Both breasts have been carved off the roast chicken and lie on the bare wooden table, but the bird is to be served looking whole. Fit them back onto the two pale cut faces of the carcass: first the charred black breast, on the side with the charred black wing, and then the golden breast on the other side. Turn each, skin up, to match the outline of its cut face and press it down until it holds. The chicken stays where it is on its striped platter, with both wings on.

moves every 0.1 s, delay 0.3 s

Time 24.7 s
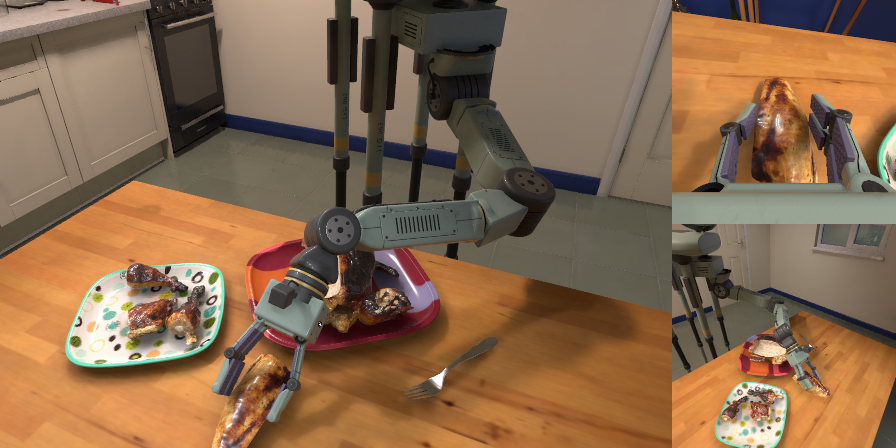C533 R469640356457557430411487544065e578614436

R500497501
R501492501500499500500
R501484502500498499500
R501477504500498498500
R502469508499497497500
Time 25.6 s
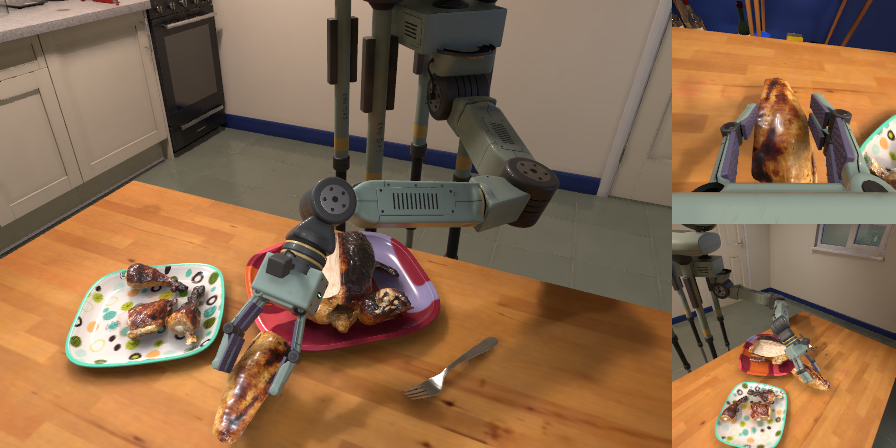C533 R471627359463558427408491539065e577606435

R515480544498488488500
R517488548497488487500
R518494550498487487500
R517499549498487488500e482478500
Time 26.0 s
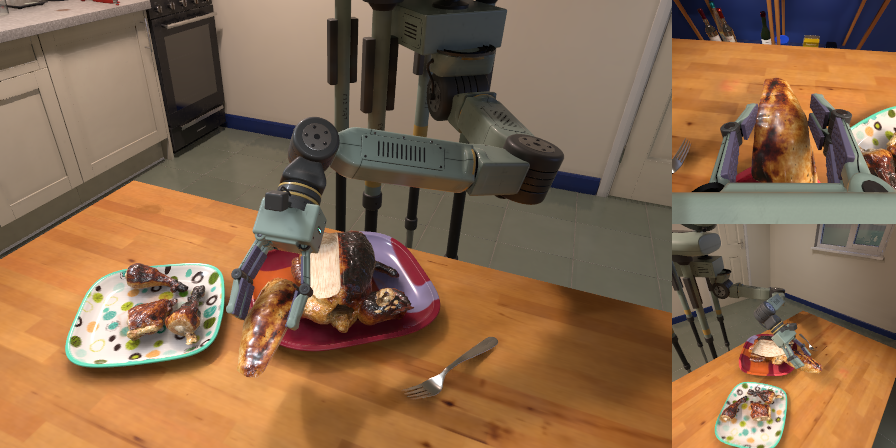C533 R476614375483559421404506526065e575594434

R516502549498488488500e480463503
R515504547498489489500e479455506
R514507542498490490500e478459508
R512511533499492493500e481469508
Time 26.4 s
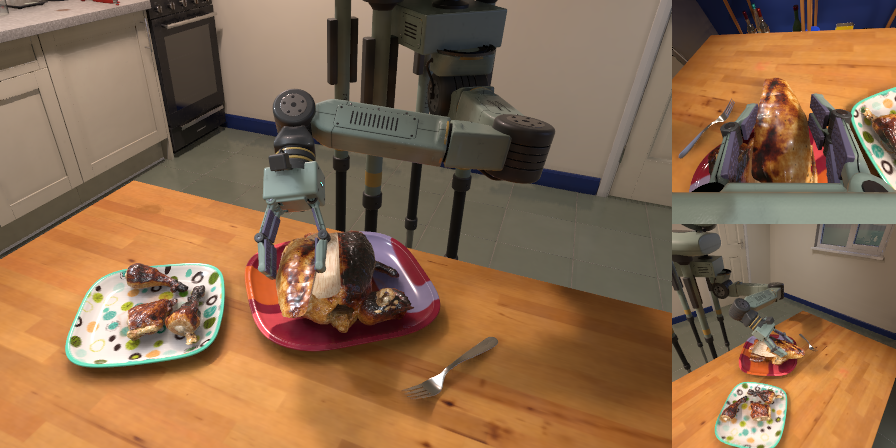C533 R484613397507556418403524508065e569583434

R508513524500495496500e485481506
R504512515e490488504
R502509508501499499500e494492503
R501505503e497496502
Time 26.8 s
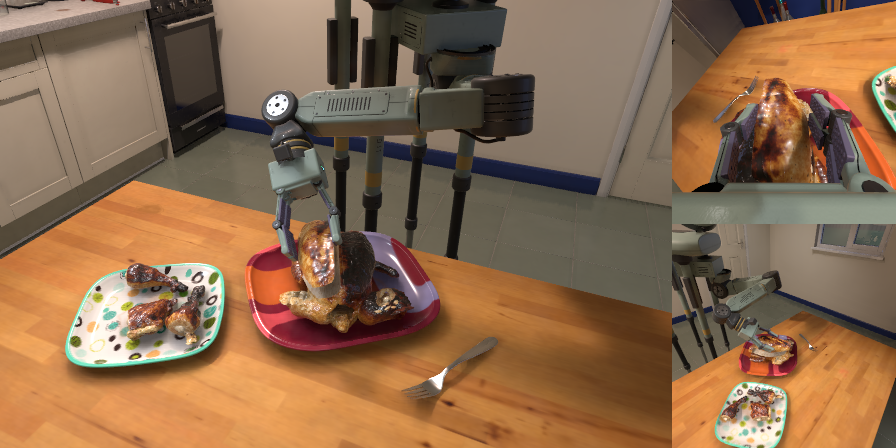C533 R489617412522553418406534497065e561569438

hold
hold
hold
hold
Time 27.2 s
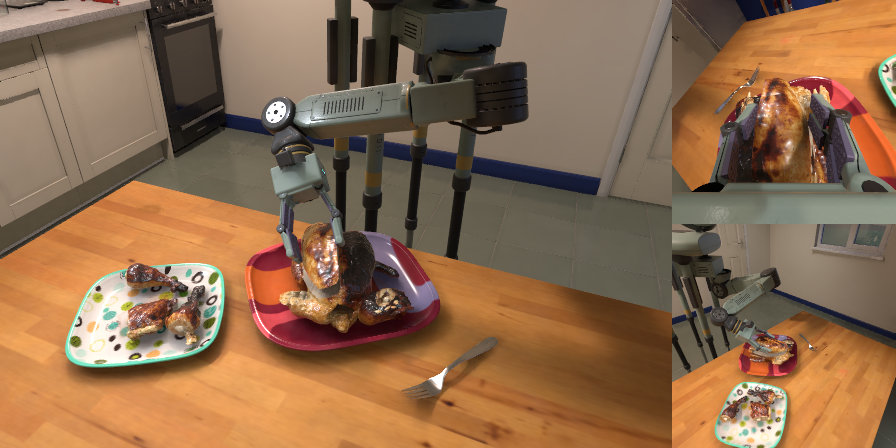C533 R489620414523553418406535497065e559567438

hold
R500501501
R501503502e497495502
R501504502499499500500e496491503
R500504501e496492503
R500504501e497495502
R500504500501500500500
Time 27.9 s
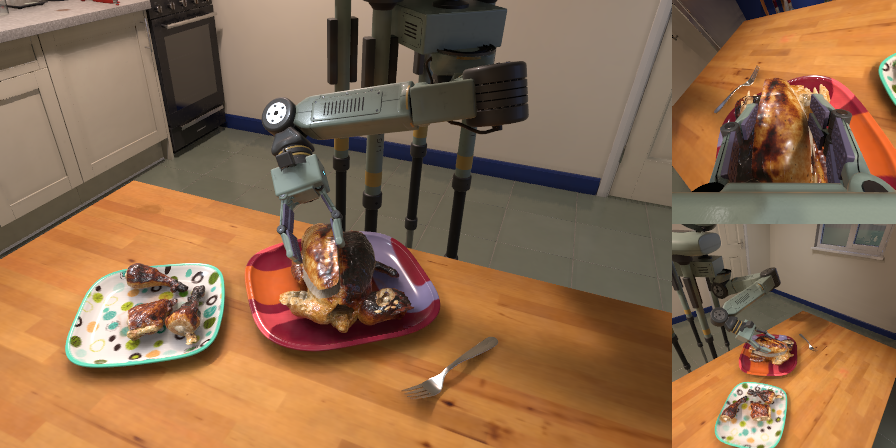C533 R489621414523553418406535496065e559565439

R500504501
R500504500
R500499500
hold
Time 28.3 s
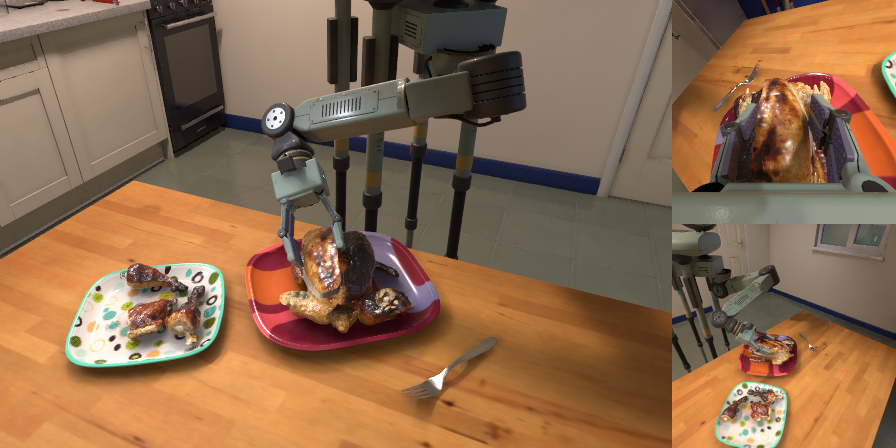C533 R489623414524553418406535496065e558564439

hold
hold
hold
hold
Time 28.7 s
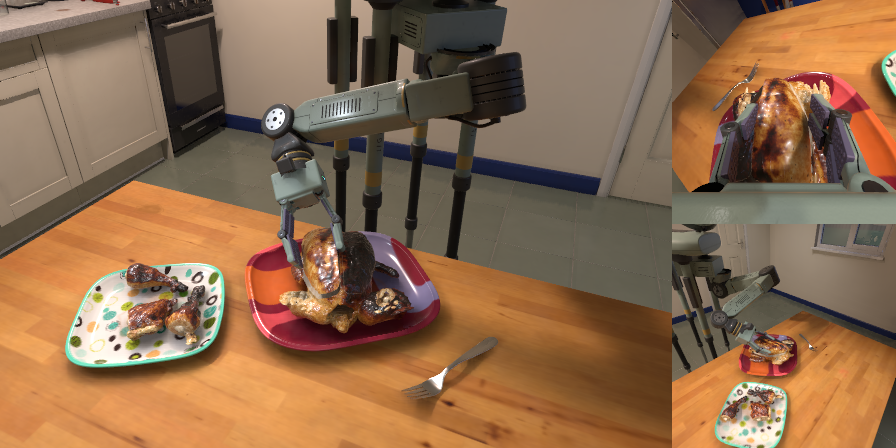C533 R489623414524553419406535496065e558564439

R500500500500500500525
hold
hold
hold
hold
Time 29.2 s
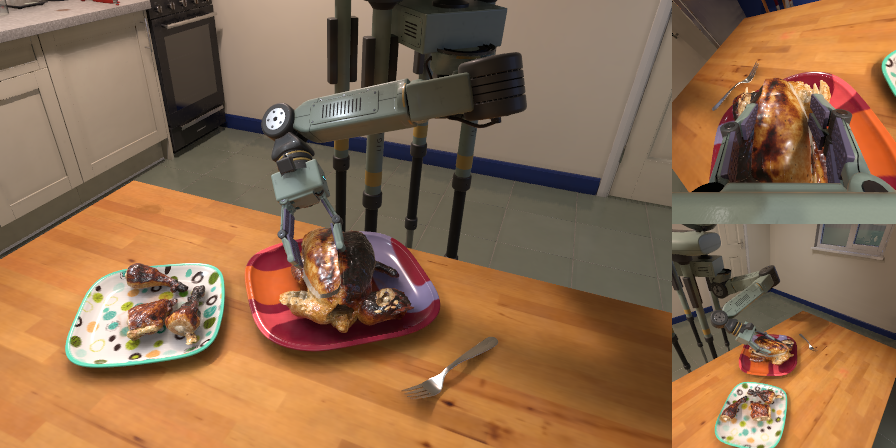C533 R489623414523553419406535496070e558564439

hold
hold
hold
R496496500
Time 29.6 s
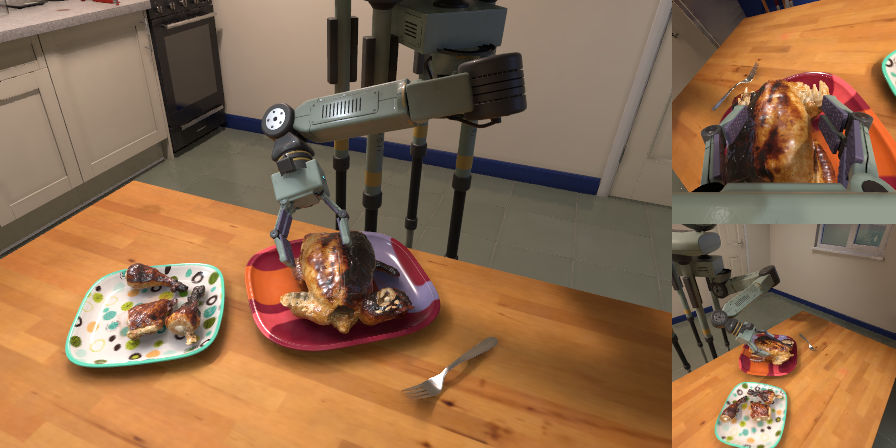C533 R489623414524553419406535496090e558564439

R490494500
R482497500502500501500
R477502500503499501500
R482506500
R491510500501500500500
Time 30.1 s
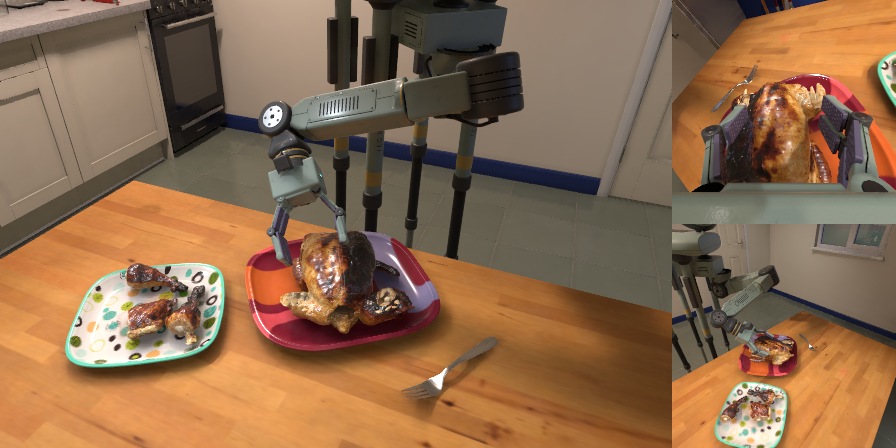C533 R486622414524553419406535496090e555565440

R498510500
R500507500
R501507500
R502509500
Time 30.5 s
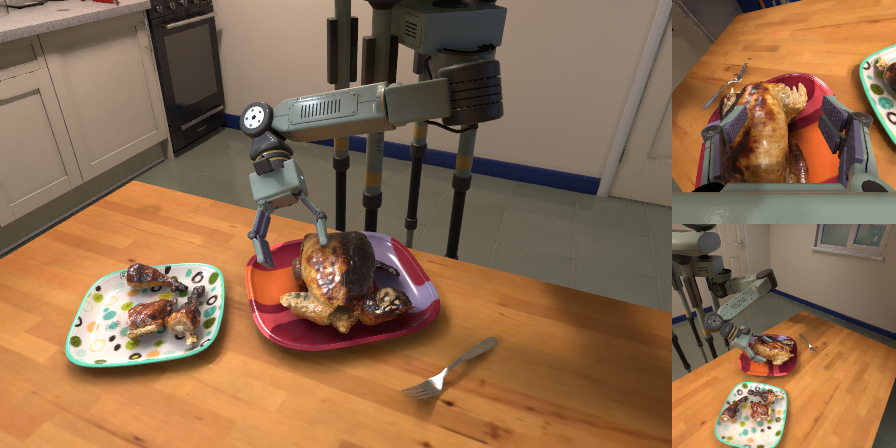C533 R480625414524556421406535496090e550568439

R502512500501500501500
R502513500
R502513500
hold
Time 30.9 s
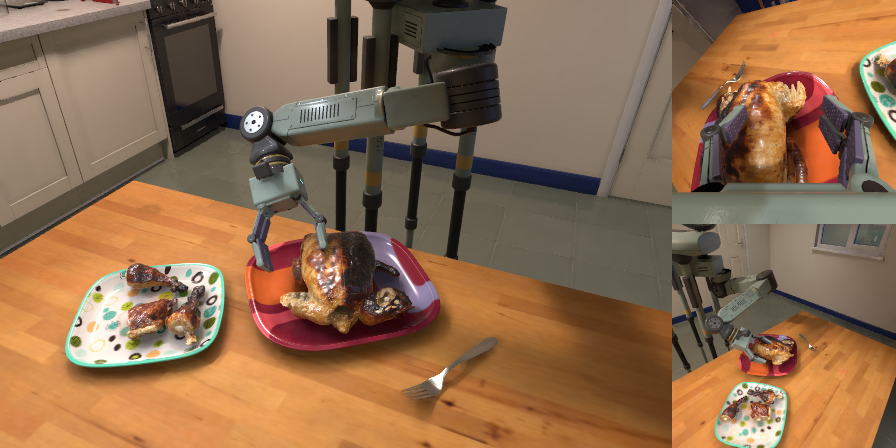C533 R480625414524555420407536496091e549568439

R503512500
hold
R503511500
R501508500
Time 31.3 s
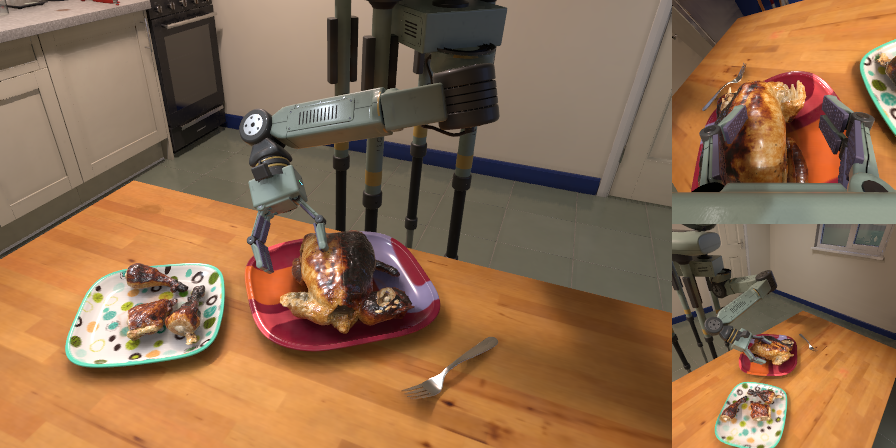C533 R480626414525553419407537496092e548569439

R500505500
R500500500
R501493500e506493501
R501481500
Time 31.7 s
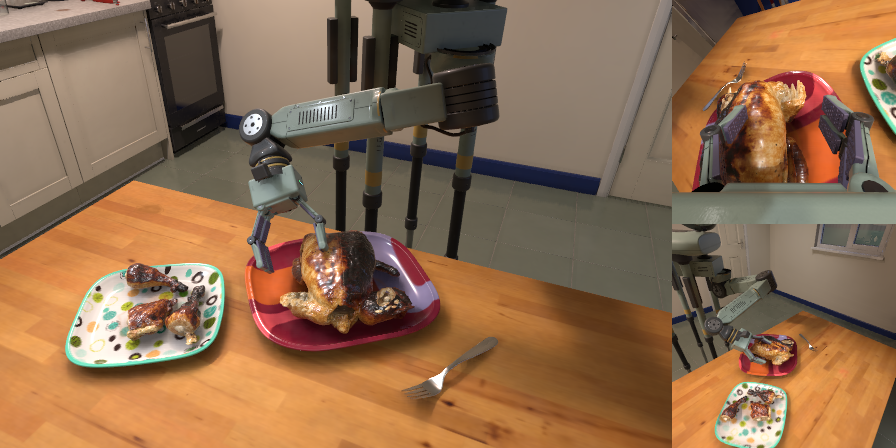C533 R480626414525554420407537496091e548569439

R500469502
R498461506
R497458510
R496462512e498480509
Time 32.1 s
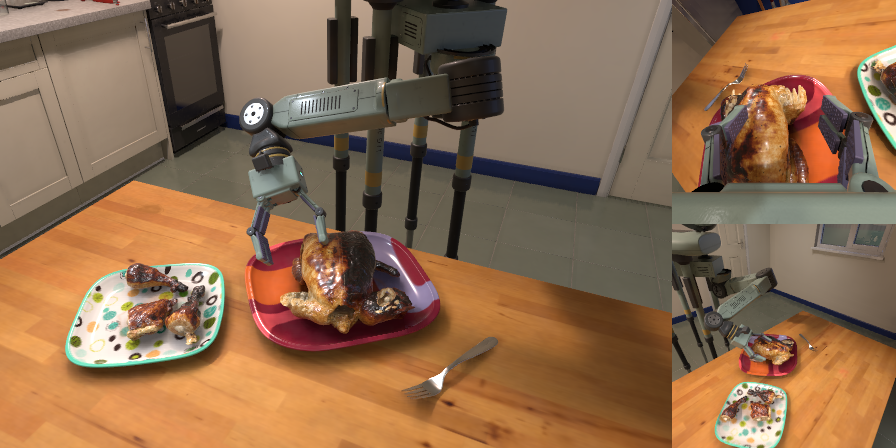C533 R480618415524556421406534496090e551564441

R496467512e497482509
R497477510e497488506
R498486507
hold
